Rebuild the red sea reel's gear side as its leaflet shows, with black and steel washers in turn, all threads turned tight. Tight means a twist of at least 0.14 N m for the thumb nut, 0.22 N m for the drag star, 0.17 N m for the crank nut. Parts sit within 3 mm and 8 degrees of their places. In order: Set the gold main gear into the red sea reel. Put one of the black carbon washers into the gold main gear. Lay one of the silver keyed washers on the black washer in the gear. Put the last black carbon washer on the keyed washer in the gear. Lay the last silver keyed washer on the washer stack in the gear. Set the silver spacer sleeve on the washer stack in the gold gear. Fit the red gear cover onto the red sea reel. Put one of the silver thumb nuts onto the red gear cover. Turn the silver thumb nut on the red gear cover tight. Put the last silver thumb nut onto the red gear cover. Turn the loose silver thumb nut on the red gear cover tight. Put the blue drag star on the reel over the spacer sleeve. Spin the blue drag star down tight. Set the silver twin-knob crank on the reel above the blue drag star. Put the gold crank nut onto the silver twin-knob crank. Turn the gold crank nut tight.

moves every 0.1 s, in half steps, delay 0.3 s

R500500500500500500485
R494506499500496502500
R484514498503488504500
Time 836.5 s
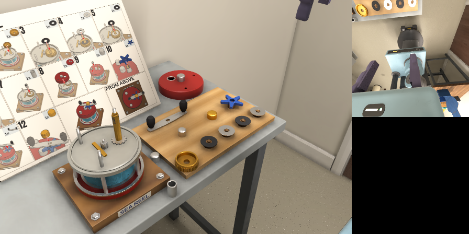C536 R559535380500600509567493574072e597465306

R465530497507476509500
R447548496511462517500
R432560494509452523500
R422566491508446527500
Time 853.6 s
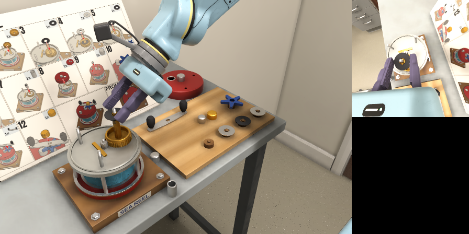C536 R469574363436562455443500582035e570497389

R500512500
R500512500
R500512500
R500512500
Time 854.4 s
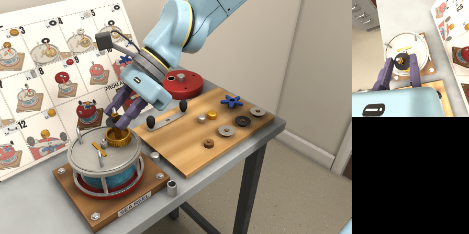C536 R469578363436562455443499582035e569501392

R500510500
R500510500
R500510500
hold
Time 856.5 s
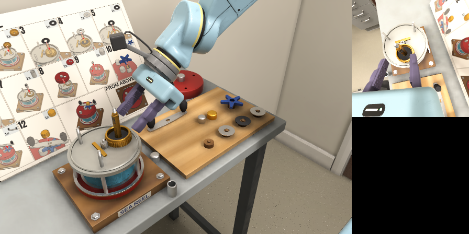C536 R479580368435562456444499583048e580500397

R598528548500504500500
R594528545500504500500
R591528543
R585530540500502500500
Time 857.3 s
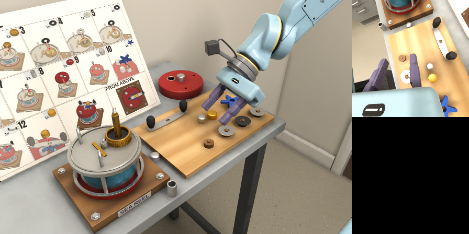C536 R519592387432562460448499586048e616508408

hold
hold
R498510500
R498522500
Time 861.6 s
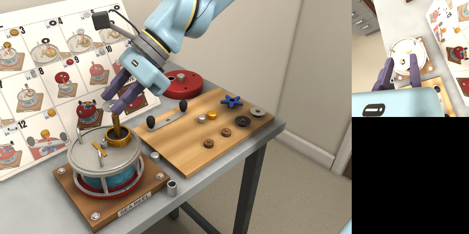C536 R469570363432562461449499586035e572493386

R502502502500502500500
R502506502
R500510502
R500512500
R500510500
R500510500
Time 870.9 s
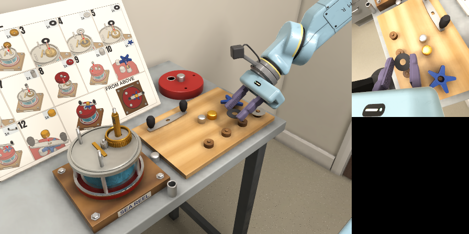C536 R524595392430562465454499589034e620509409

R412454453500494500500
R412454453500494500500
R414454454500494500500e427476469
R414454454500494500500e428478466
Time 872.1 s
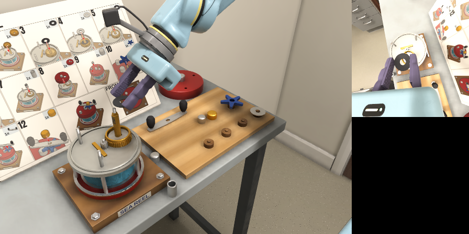C536 R471569364436562456443499582034e573493387

hold
hold
hold
hold
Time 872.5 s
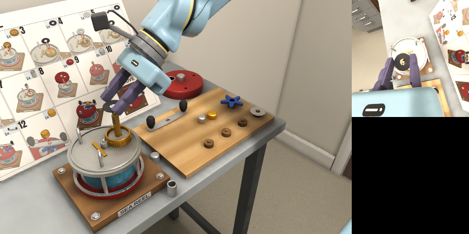C536 R469570363435562456443499582034e571495387

R500502500
R500506500
R500510500
R500510500
R500510500
R500510500
R500510500
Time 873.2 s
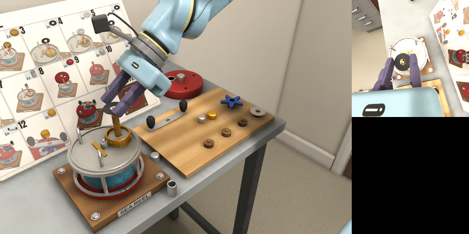C536 R469571363435562456443499582034e571496388

R500508502
R500506502
R500504500
hold
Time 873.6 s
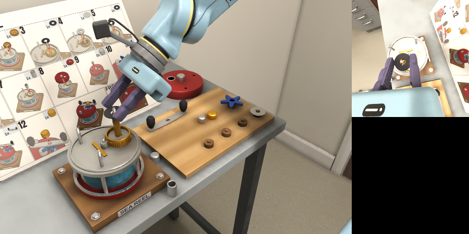C536 R469573363435562456443499582034e570497389

R500502500
R500504500
R500508500
R500510500
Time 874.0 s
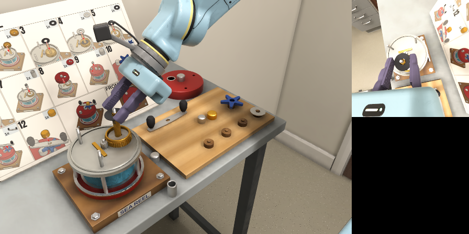C536 R469574363435562456443499582034e570497389

R500512500
R500512500
R500512500
R500512500
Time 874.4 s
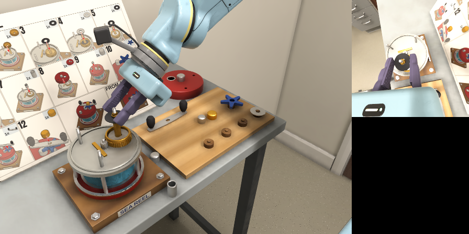C536 R469576363435562456443499582034e569499391

R500512500
R500512500
R500512500
R500512500
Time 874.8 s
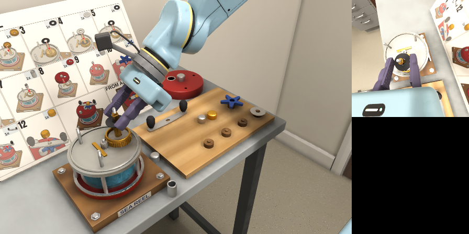C536 R469579363435562456443499582034e569501392

R500512500
R500512500
R500510500
hold
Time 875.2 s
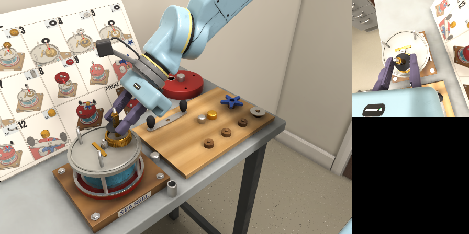C536 R469581363435562456443499582034e568503393

hold
R500500500500500500510
R500500500500500500509
hold
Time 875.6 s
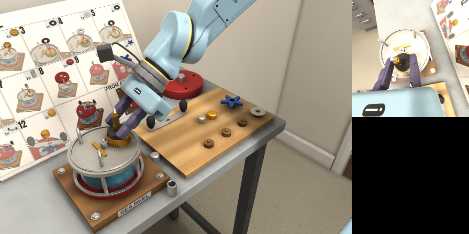C536 R469583363435562456443499582034e568504394

hold
hold
R498494502
R499486504
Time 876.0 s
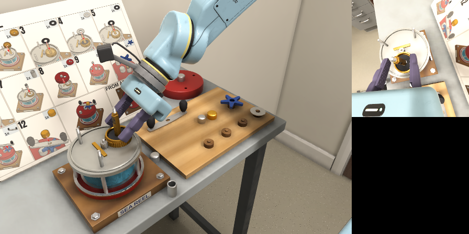C536 R469583363435562456443499582043e568504394

R509482509502500498500
R524482515501500496505
R549492527505500493500
R573508544506500489500
R589518553508500487500
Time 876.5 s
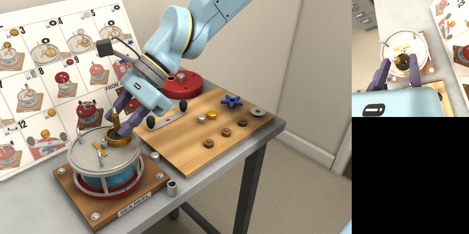C536 R470580364436563456443499582043e570500392

R595522556510500486500
R595522554510498486500e552474494
R597520556510498484500e548478495
R598522558510500484500
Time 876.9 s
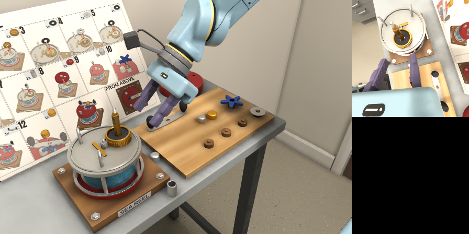C536 R486582374441570460443499582048e580493390

R597522556510500484500
R595522554510500484500
R595520556510498484500
R598520558510498486500
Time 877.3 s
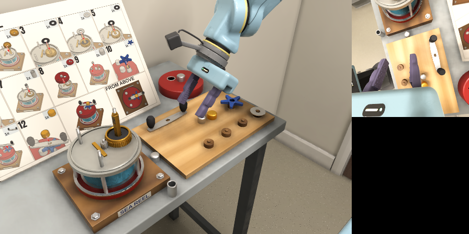C536 R508586386449579465442499582048e591488389

R595522554510500486500
R593524551510500486500
R582524548508500487500e525500504
R558526536506500489500
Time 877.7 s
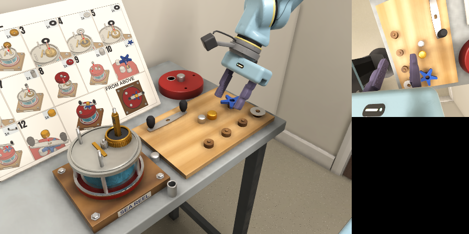C536 R528590398458586471442499581048e598485387

R534528521
R513520506
R505508503
hold
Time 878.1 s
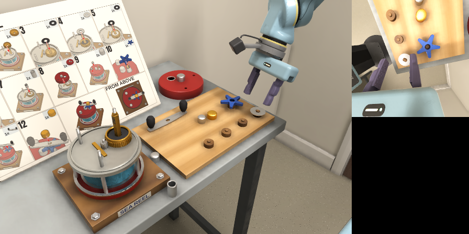C536 R544596407465590475442500581048e602486389

hold
R500510498
R500520498
R500530500
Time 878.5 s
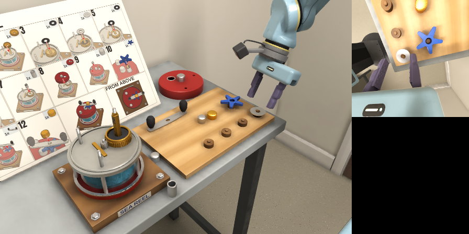C536 R545598407465591475442500581048e602487390

R500532500
R502526498
R502514498
R502504498
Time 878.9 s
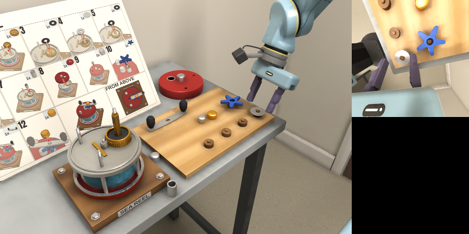C536 R545602407465590475442500581048e601490393

hold
R500500500
R500500500500500500460
R500500500500500500460
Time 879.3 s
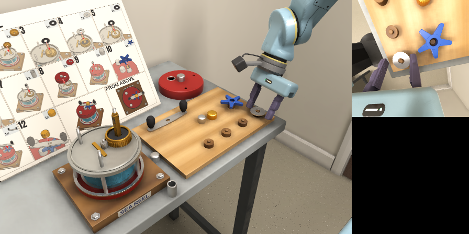C536 R545605407465590475442500581048e601491394

R500500500500500500460
R500500500500500500462
hold
hold
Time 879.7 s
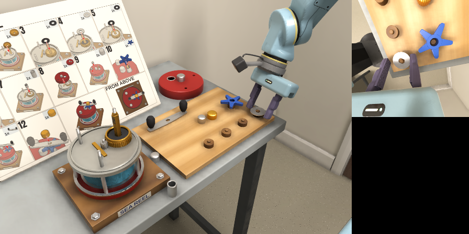C536 R545605407465591475442500581035e601491394

hold
hold
R500486500
R495472497500502500500
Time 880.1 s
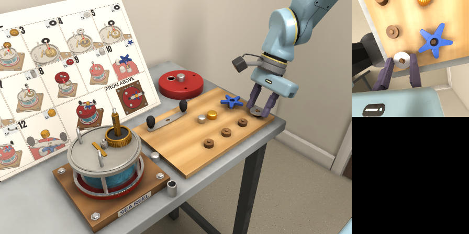C536 R545605407465590475442500581034e601491394

R474466486500508500500
R449468471500516500500
R429464460500524500500
R420460453500528500500
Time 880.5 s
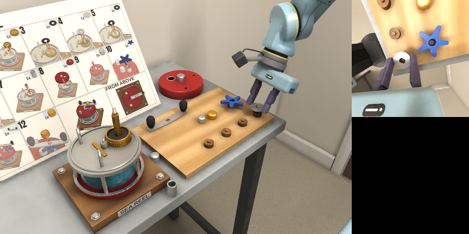C536 R543600405465591476444500583034e600488391

R415460448500530500500
R416460450500530500500
R414458450500530500500
R414460452500530500500
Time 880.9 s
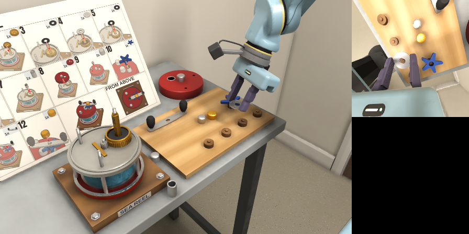C536 R526592396461591484462500592034e589481379

R418462454500530500500e456484438
R427464456500526500500
R429464458500526502500
R427464456500526502500
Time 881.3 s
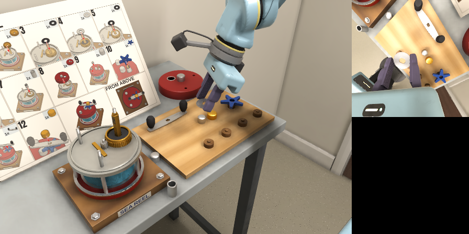C536 R508584385459591493483500599034e578477365

R431466460500526500500
R431466460500524500500
R429466456502524500500
R429470456502526500500
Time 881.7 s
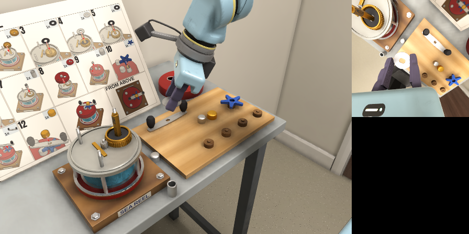C536 R493576377458591501503500600034e569475350

R429474458500526500500
R447490470500520500500
R469506482500512500500
R489510492
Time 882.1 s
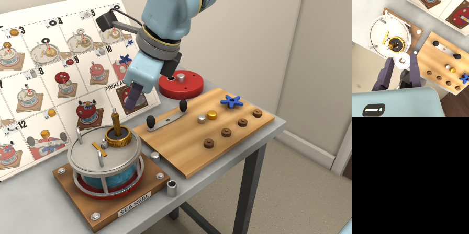C536 R477570368460591510522499598034e559477336

hold
R500500500
hold
hold
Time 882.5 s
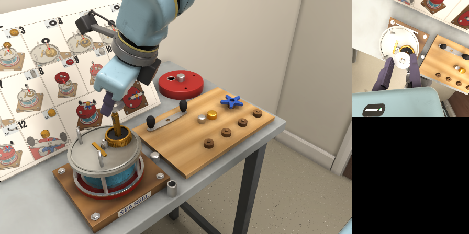C536 R473571365460591512527499596034e556479333

R500502500500498500500
R498502500500496500500
R498506500500496500500
R498508500
R500510500e493504493
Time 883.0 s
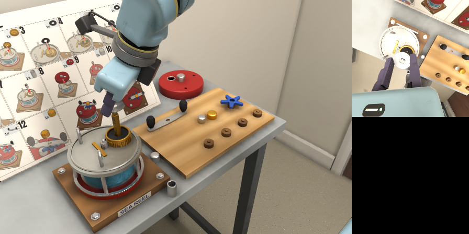C536 R473571365460591511525499597034e556479333

R500512500e492504489
R500512500
R500510500
R500506500
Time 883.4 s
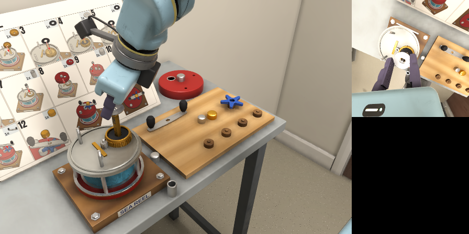C536 R473574365460591511525499597034e554480332

R500504500
R500504500
R500504500
R500504500
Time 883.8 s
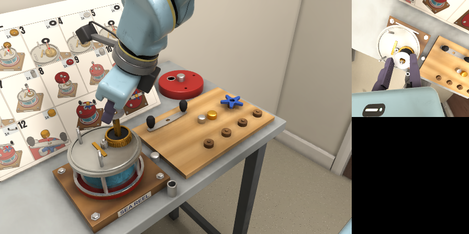C536 R473575365460591511525499597034e553480333

R500506500
R500500500
hold
hold
hold
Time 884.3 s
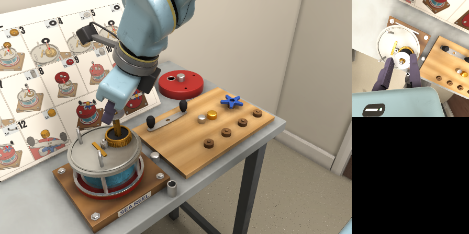C536 R473575365460591511525500597034e553480333

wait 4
R500502500
hold
R500504500
hold
R500508500
R500500500
hold
hold
hold
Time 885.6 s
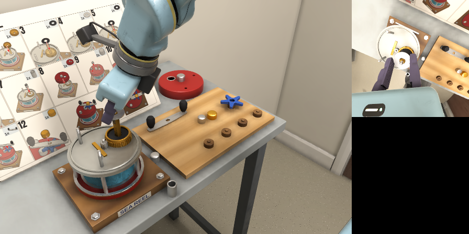C536 R473575365460591511525500597034e553480333

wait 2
R498500502
R498502502
R498502500500496500500
R496502501500492500500
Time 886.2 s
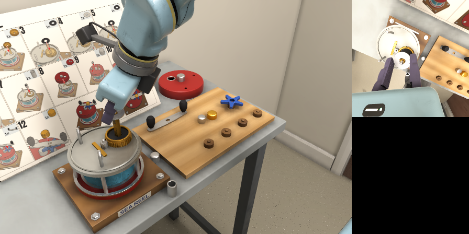C536 R473575365460591511525499597034e553480333

R498502500500500500500
R500500500500510502500
R502500498502510502500
R502502498500506500500
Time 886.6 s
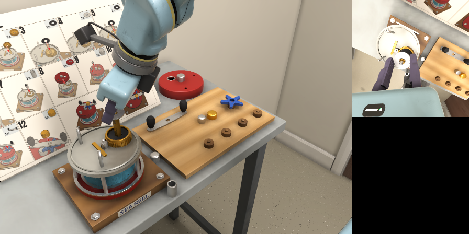C536 R473575365460591510522500597034e553480334

R500502500500496498500
R500502502500488500500
hold
R500500502500500500500
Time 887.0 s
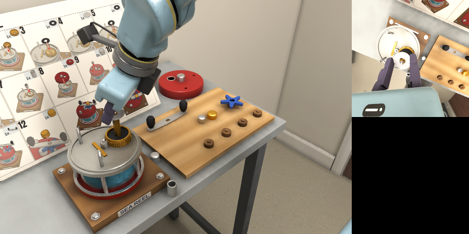C536 R473575365460591511526499597034e553480332

R500500502500510500500
R500500502500512500500
R498500502500504500500e494502487
R496500503500496500500
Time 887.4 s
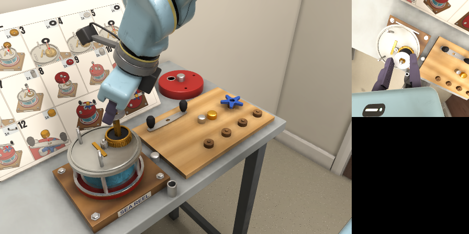C536 R473575365460591511525500597034e553480333

hold
R498502500500498500500
hold
hold
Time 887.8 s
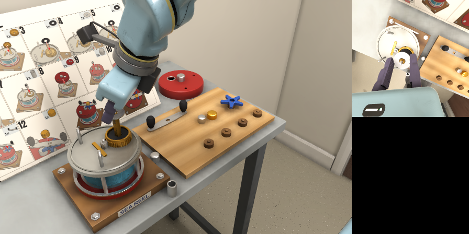C536 R473575366460591511525500597034e553480331

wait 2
R500500500
hold
R500502500
hold
R500504500
R500506500
R500512500
R500500500
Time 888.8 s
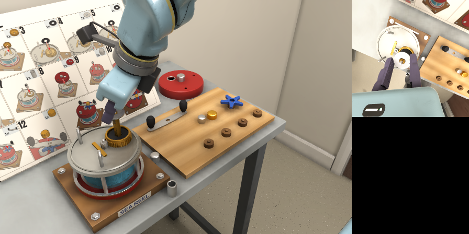C536 R473575366460591511525500597034e553480332

hold
hold
hold
hold
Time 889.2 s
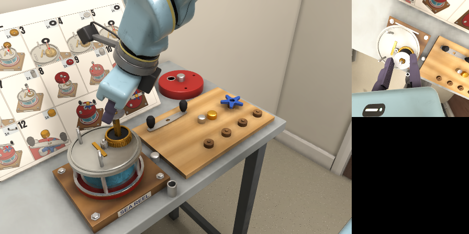C536 R473575366460591511525500597034e553480332

hold
R500496500
R500492500
hold
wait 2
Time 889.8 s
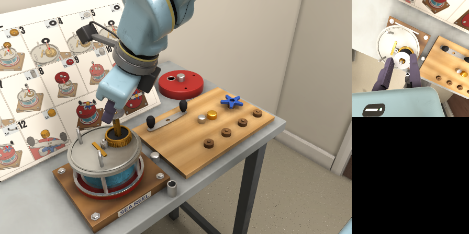C536 R473574366460591511525500597034e553480331

R500500498
hold
R502502498
hold
R500502498
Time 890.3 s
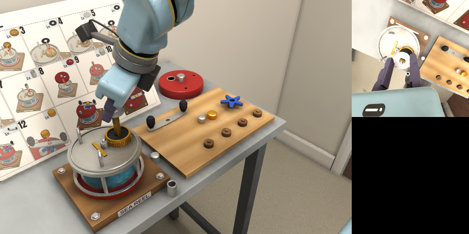C536 R473574365460591511525500597034e553480331

R500502500
R500504500
R500504500
R500504500
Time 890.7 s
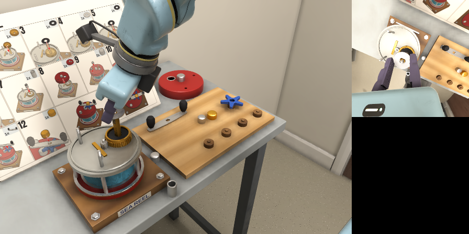C536 R473574365460591511525500597034e553480331

R500504500
R500506500
R500512500
R500500500
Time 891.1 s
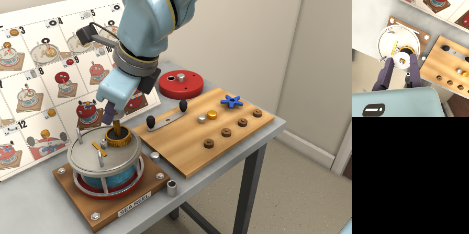C536 R473575365460591511525500597034e553480331

hold
hold
hold
hold
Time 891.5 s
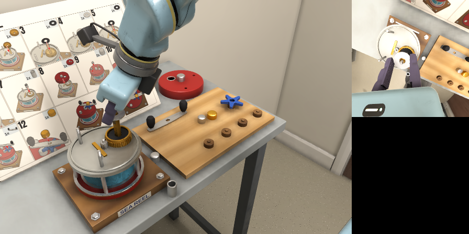C536 R473575365460591511525500597034e553480331

hold
R498502502
R498502502500498500500
R498502500500494500500
R498502498502492500500
R498502498500502500500
R500500498500510500500
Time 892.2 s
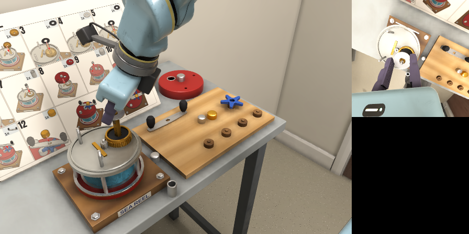C536 R473575365460591510523500597034e553480332

R501500496500510502500
R502502498
R500502498500496500500
R500502500500488498500
